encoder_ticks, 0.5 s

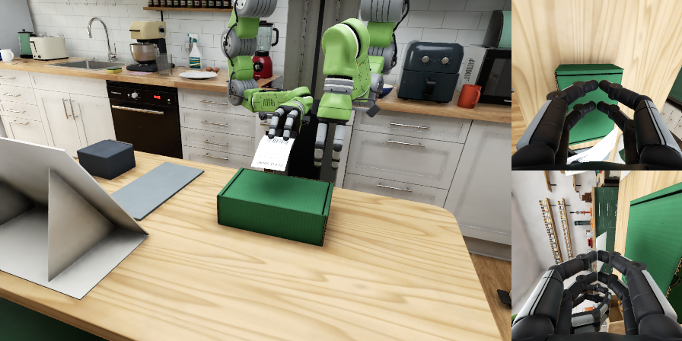R joints -55 -32 31 104 89 67 52, 471 13 1048, 99 2 -13, -13 0 -99, 0, tips 18 -4 145, 18 6 145, -18 5 145, -18 -5 145. L joints -10 -18 70 72 121 142 -45, 513 137 1023, 24 0 -97, 97 3 24, 0, tips 19 10 145, 18 -5 145, -18 -8 145, -18 8 145. Torso joints 779. Base. Camera 1175 188 1309, -86 -28 -44, -32 95 3
1420,1679,2396,3231,3062,2810,2640,0,18,-4,145,18,6,145,-18,5,145,-18,-5,145,1934,1845,2839,2867,3430,3665,1535,0,19,10,145,18,-5,145,-18,-8,145,-18,8,145,779,0,0,2048

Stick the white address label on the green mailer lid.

1421,1677,2396,3232,3063,2809,2641,1,18,14,133,18,-20,129,-18,-22,128,-18,21,129,1932,1844,2840,2867,3428,3665,1535,0,19,-2,139,18,12,135,-18,10,135,-18,-10,135,779,3,23,2048
